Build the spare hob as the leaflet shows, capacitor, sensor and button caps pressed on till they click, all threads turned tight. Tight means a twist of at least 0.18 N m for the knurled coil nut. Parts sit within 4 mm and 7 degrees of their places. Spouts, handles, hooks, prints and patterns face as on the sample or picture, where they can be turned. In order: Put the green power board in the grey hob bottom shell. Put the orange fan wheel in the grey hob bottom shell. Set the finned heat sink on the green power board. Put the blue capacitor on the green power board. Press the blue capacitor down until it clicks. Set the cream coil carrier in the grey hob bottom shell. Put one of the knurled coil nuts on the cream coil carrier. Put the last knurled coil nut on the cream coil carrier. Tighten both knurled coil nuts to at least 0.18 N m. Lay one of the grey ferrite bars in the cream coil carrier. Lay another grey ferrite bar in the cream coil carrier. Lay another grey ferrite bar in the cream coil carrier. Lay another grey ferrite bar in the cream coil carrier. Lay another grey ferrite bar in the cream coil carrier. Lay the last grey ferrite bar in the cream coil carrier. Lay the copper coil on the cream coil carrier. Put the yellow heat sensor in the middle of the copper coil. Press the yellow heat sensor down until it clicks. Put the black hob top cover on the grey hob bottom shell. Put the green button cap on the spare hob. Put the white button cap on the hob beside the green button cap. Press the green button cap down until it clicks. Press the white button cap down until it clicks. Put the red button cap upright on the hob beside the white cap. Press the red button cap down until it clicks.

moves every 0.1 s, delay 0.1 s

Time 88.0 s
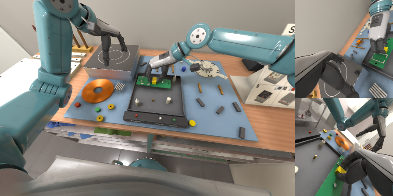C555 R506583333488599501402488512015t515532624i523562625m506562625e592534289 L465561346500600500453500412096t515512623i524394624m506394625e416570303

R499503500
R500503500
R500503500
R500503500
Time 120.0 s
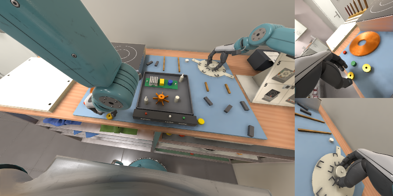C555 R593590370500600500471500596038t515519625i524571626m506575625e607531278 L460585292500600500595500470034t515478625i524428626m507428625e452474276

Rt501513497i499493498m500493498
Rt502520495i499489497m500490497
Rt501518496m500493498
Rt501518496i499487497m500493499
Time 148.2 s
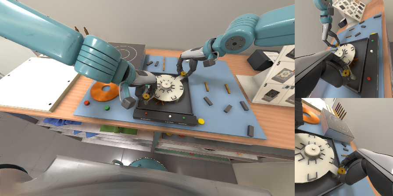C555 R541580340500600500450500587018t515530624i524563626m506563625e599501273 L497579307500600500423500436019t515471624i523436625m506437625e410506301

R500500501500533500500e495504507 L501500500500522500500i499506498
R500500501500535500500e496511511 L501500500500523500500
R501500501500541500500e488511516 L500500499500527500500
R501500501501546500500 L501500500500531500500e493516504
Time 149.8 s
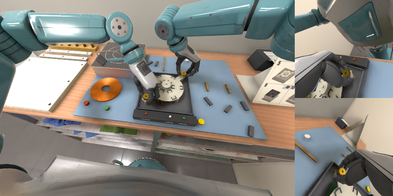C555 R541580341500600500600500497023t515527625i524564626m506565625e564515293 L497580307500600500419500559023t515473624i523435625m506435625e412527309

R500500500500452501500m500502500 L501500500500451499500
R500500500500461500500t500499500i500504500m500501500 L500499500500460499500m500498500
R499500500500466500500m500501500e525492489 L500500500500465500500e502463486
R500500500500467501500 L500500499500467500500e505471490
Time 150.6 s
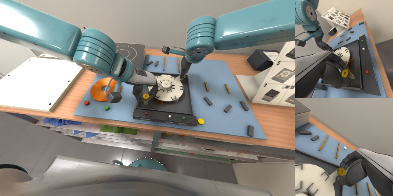C555 R540580341500600500543500590030t515524625i524569626m506569625e588507283 L496580307499600499414499449029t515475624i523431625m506431625e405508300

R501501500499452501500 L502499500500450499500
R501501500499452501500e534512481 L502499500500450500500
R501500500500455501500 L501500501500454500500
R500499500500457500500 L499500501500457500500e548489504
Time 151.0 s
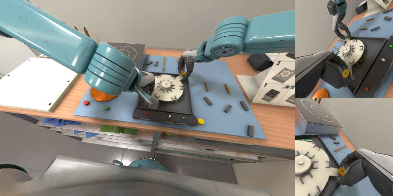C555 R540580340500600499477501597030t515524625i524569626m506569625e602510276 L497579307500600500465500406029t515475624i523431625m506431625e418509305

R500500500500460500500 L499500500500459500500
R500500501501462501500e511530501 L500500500500461501500e542493499
R500500501501461500500e508544507 L501501500500460501500e539492497
R501500500500456500500e500549512 L501500500500457500500
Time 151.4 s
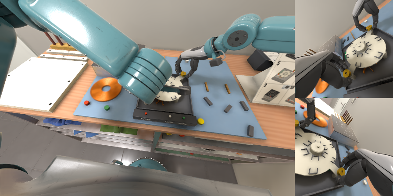C555 R540580341500600500428500569030t515524625i524569626m506569625e608519274 L497579307500600500524500403029t515475624i523431625m506431625e437506307

R501501500500453500500e488543518 L500500500500454500500e533498496
R500501500500449500500 L499501500499450500500e532493491
R499500500500446500500t501505500i500497500m500498501 L499500500499446500500t500497500i500502500m500503500e530488487
R499499500501447500500t501507500i500495500m500496501 L499500499500448501500t500495500i500504500m500505500e535470472
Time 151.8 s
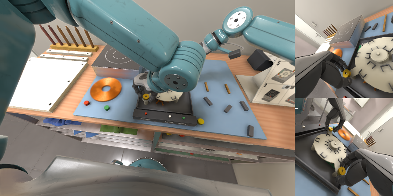C555 R541580340500600499400500506030t515524625i524569625m506569625e604536281 L496580307500600499581499442029t515475624i523431625m506431625e451504304

R499500500501450500500i500494500m500496500 L500500499500451501500t500495500m500505500e541459457
R500499499500464500500t500502500i500497500 L501498500501464500500t501500500i500504500m500504500e533470463
R499500500500483499500t500504498 L501499501500483499500t501498500i501500500m500501500
Rt500509497i499498499m500497499 Lt501495499i500501500m500502499
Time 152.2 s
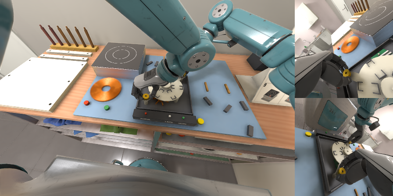C555 R540580340498600499415498448021t516528625i524564626m506565625e586537292 L497579307500600501600500499022t515473625i524435625m506436626e466492291

R500500501t500513496i499496498m500496498 Lt501490498i500503499m500504498
Lt501488497i499504499m500506498
Rt500512497i499496499m500495498
Rt499508498i500498499m500497499 Lt500489497i499505499m500507498
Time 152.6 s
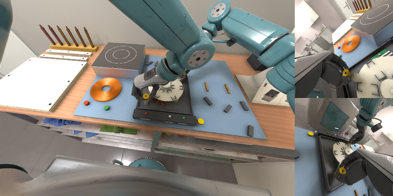C555 R541580340499600499415499447019t516530624i524563625m506564625e585537292 L497580307500600500600500500019t515470624i524436625m507436625e466491290

Rt499509498i500497499m500496499 L498500499
Rt499510498i500496499
Rt499509498 Lt501488497
Rt499508498i499497500
Rt499509497i499496499
R499500500500505500500t499511497m499494498 L499500499500505500500
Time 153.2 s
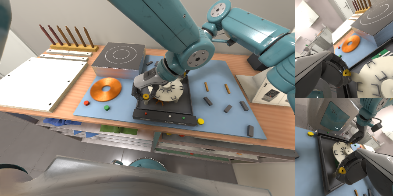C555 R541580340500600500415500447019t516530624i524564625m507565625e585537292 L496580307500600500600500499019t515471625i524437625m507437625e466491290

R499500500501525499500 L499500499500526500500e488503508
R499499500501545499500 L499500499500546500500e473511521
R499499500500555500500t500509498m500496499 L500500500500555500500e465520529
R499499501500556501500t501511497m500496498 L500500501500556499500e464515522
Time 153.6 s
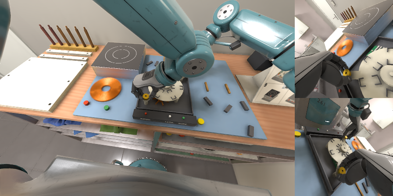C555 R540580340501600500402501478018t515530624i524563625m506564625e595537287 L496579307500600500594500466019t517471625i524436625m507438625e460493294

R499499501501552501500 L500500500500552499500
R499499500501547501500e520479480 L501500500501548500500t498488497m499504498
R499499500500544501500t502511497 L501500500501545500500
R499499501500543502500 L500500500500543500500
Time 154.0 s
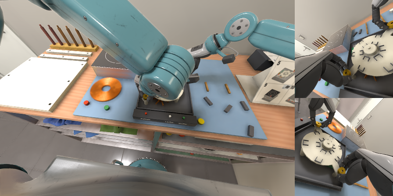C555 R541580340502600500414501551018t515530624i524563625m506563624e609531276 L496579307500600500544500410018t517470624i524436625m506437625e447495300

R499499501500543501500e498478497 L500500500500542500500
R499499501500544500500 L500500500500543500500
R499499501500546500500e483481510 L500500500500545499500e450509499
R500499501501549500500 L500500500499548500500
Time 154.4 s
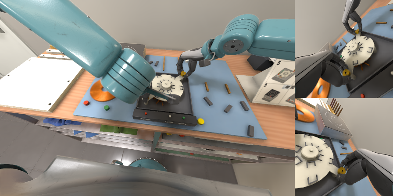C555 R540580340501600500461501592018t515530624i524563625m506564624e608522275 L497579307500600500482500402018t515470624i524436625m506437625e430497301

R500499501501552500500 L500500500500552500500e450514493
R500499502500550500500 L500501500500550500500
R500499501500542500500e466494520 L500500500500541500500
R500499501500535500500 L500500499500535500500
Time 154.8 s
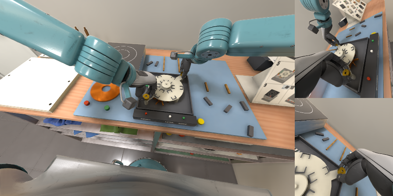C555 R540580340500600500530500595018t515530624i524563625m506564624e597517283 L497580307500600500421500438018t515470624i524436625m506437625e411502299

R501499501500532499500 L500500500500532499500
R501499501500532499500 L501500500500532499500e488524507
R501499501500533500500 L501500500500532500500e487542514
R500500501499533500500t503512497i499496499e472500510 L501500500500533500500e491550517
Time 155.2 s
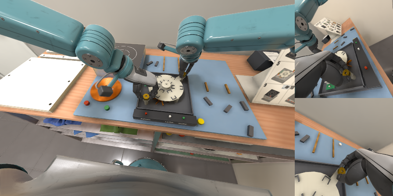C555 R540580341500600501571499570018t515530624i524563625m506564624e586517289 L496580307500600500402500482018t515470624i524436625m505437625e405506299

R501500500499536500500e468495509 L501500499500537500500e499549516
R501499500500544500500 L500500499500545500500
R501500500499552500500t502508498i499497499m500497499e460505510 L500501499501552500500t499493498i500503499m500504499
R501500500499556500500t500502500i500499500m500499500e459505507 L501501499501556500500t500498500i500501500m500501500
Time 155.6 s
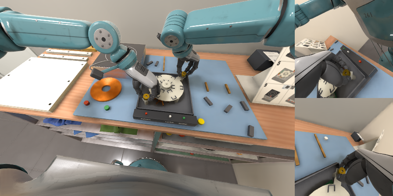C555 R540580341500600501597500524018t515530624i524563625m506564624e573517293 L497579307500600500406500535018t515470624i524436625m505437625e405525305

R500499500500543500500t500499500i500501500m500501500 L500500499500543500500t500501500i500499500m500499500
R500500500499502500500i500502500m500502500 L500500499500502500500t500501500i500498500m500498500
R500500499499464500500t501499500i500503500m500502500 L500501500500464501500t500501500i500497500m500498500
R499499498500447500500t501498500i500504500m500503500 L499500499500446501500t500502500i500497500m500497500e465481483
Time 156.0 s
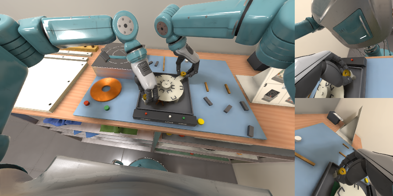C555 R540580341500600500597500476022t514528625i524564625m506565625e562518294 L496580307501600500433501575022t515473625i524436625m505436625e414531309

R499500499499446500500i500502500 L501500499500446500500t500504500i500496500m500496500e471467481
R500501499499453500500t500498499m500501500 L501499500500453499500t500503500i500498500
R500501499500461500500i500501500 L500499500500460500500
R500500500500464500500t500499500m500501501e528494488 L500500499500463500500m501500500
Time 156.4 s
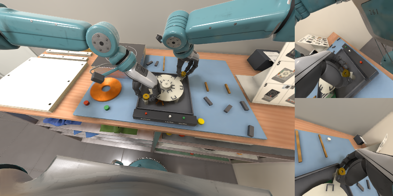C555 R540580341501600500588499548026t515526625i524567625m506568625e577512290 L496580307500600500400500510029t515475625i524432625m505432626e403520303

R500500500499464500500 L500500499500463500500e502484496
R500500500499464501500i500501500 L500500500500463500500e506499503
R500500500500463501500 L501500501500462500500
R500500500500458501500e535504481 L501499501500456499500
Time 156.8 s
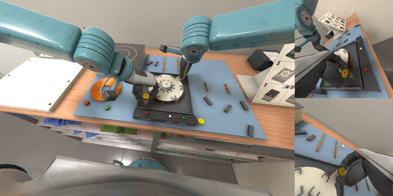C555 R540580341501600500551500586028t515525624i524568625m506569626e589511285 L496580306499600500409499458029t515476625i524432625m506431625e404513301

R500500499500452500500 L501499500500450499500
R501500499500451500500m501500500 L501499500500450499500e547486511
R501501500500454500500 L501500501500453500500
R501500501499457501500 L500500501500455500500e550489505
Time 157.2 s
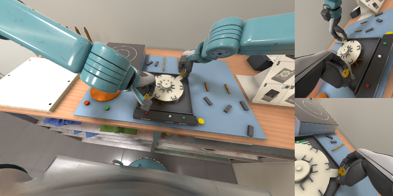C555 R540580340501600500487500599029t515525624i524568625m506569626e603514277 L497580307501600500456500410029t515476625i524432625m506432625e418509305

R500500501499459500500 L500500500500458500500
R500500501500461500500 L500500500500460501500
R500500501501460500500e505535506 L500501500499459501500e538498500
R500500500500456500500e498546512 L500500500499456500500
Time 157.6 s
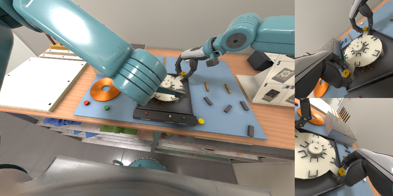C555 R540580340501600500433501574029t514525624i524568625m507569626e608520274 L497579307500600500516500401029t515476625i524432625m506432625e437507307

R501501499500453500500e487542518 L500500500500454500500e533498495
R500501500500449500500 L500501500500450500500e533490490
R500500500500446500500t501504500i500499501m500497500 L500500500500446501500t500495500i500502500m500503500e531483485
R499500500500446500500t501506500i500497501m500494500 L500500499499447501500t500493500i500504500m500505500e537465468
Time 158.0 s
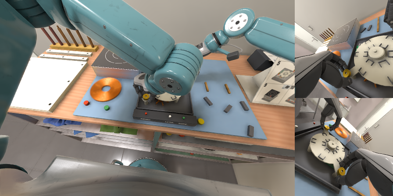C555 R540580340501600500401501516029t514525624i524568625m507569626e604536281 L496580307500600500575499434029t515476625i524432625m506432625e451505305

R499500500501450500500i500496500 L499500499500451501500i500504500m500505500e542457455
R500499500501481500500t500501500i500494500m500496500 L500498501501481499500t500499499i500505500m500504500
R500499500500522499500t500504499i500498499m500499499 L500499500500523499500t501495498i500500499m500501499e490497502
R500501501500548498500t500509497i500497499m499498498 L499501499499550500500t502490497i499502499m500503498e468514524
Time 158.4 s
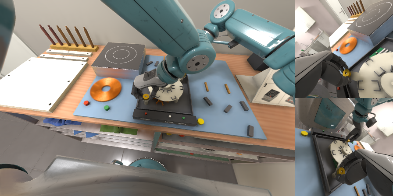C555 R540580340499600500409499458022t516527625i524565626m507564626e589538290 L496580307500600500599500488021t514472625i524435625m506436626e465492291

R500500500500556499500t501513496i499497498m499496497 L500500500500556500500t501485497i499503499m500504498e462517526
R500499500501554500500i499496499 L500499500501554499500t500487497
R499499500501549500500i499495498m500495498e525481477 L500500500501549499500i500504499
R499499500501546501500 L500500501500546500500i500505499
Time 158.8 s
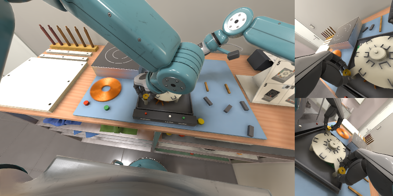C555 R541580340501600500405501530019t515530624i524564625m506564625e606535279 L497580307500600500564500423019t515470624i523435625m506437625e451496299

R499499500500544501500i499495499m500495499 L500500501500545500500m500505498
R499499500500544501500e500478496 L500500500500544500500t500489497
R499499501500545501500e492475502 L500500500500544500500
R499499501500546500500 L500500500500546500500
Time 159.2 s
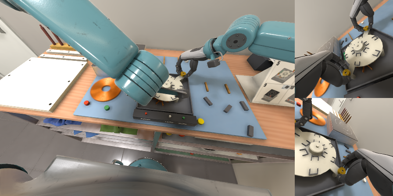C555 R540580340501600500442500582019t514530624i523564625m506563625e610526274 L497580307500600500503500400018t515469624i524436625m506436625e437496301

R499499501500548500500 L500500500500548500500t500493498i499502499m500503499e448513498
R500500501500551500500 L500500500500550500500
R500499501500551500500t504511498 L500500500500551500500t500491498i499503499m500504498e457511491
R500499501500544499500 L500500499499544499500t501490497m500505498
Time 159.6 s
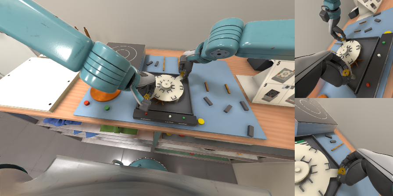C555 R540580340500600500507500600019t514530624i523563625m506563625e602520280 L496580307500600500438500421019t514470624i524436625m506436625e416501300

R500499500500536499500 L501500499499536499500t501489497i499504499
R500500500500532499500e470496515 L501500499500532500500
R500500500500532499500 L501500500501531500500e492515504
R500499500499533500500 L501500500500531500500i500504499e487536512
